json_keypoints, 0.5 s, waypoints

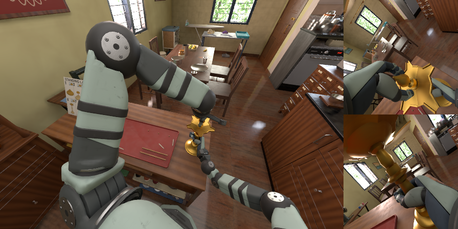R 524 161 955, 17 99 -2, 99 -17 2, 0, tips 12 40 102, 17 43 106, 4 37 103, -10 38 102. L 513 121 1117, -1 1 -100, -98 -20 1, 42, tips 13 -12 104, 20 -67 105, 5 -67 105, -8 -34 55. Base. Head 33 46. Camera 122 44 1549, 58 37 -72, 54 -84 0
{"right": {"points": [503.1, 42.7, 957.5, 513.8, 162.6, 955.0, 533.5, 159.2, 955.5], "thumb": [12.5, 40.0, 101.5], "index": [17.3, 43.3, 105.7], "middle": [3.8, 37.1, 103.2], "ring": [-10.2, 38.4, 102.4]}, "left": {"points": [513.7, 120.8, 1237.0, 482.4, 115.4, 1117.3, 542.9, 127.6, 1116.8], "thumb": [12.8, -12.3, 104.5], "index": [20.4, -66.7, 105.0], "middle": [5.4, -66.6, 105.2], "ring": [-8.1, -34.0, 55.3]}, "base": [0.0, 0.0, 0.000], "head": [0.570, 0.803]}

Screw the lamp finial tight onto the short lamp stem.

{"right": {"points": [503.5, 42.1, 957.8, 514.1, 162.0, 955.0, 533.9, 158.6, 955.3], "thumb": [14.8, 53.4, 94.8], "index": [16.0, 28.5, 98.8], "middle": [3.7, 35.9, 102.9], "ring": [-10.2, 38.3, 102.4]}, "left": {"points": [513.8, 118.5, 1239.0, 500.9, 91.1, 1118.7, 526.5, 148.5, 1119.3], "thumb": [12.9, -12.4, 104.5], "index": [20.2, -67.2, 105.9], "middle": [5.4, -67.7, 105.2], "ring": [-8.1, -33.4, 54.7]}, "base": [-0.1, 0.1, 0.000], "head": [0.564, 0.802]}
